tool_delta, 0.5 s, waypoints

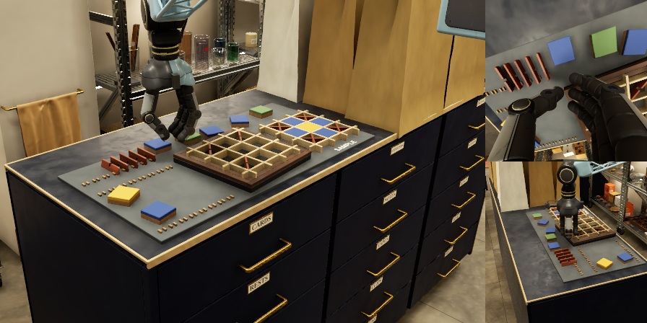R -158 489 1207, 3 100 1, 90 -3 44, 7, tips 0 -16 175, 30 14 178, 0 14 178, -30 15 178. Base. Camera 574, 1 42 91, 100 -2 0

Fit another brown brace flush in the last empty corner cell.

R494353508491503462499t500500501i500501500m500500500r500499500 B500500500
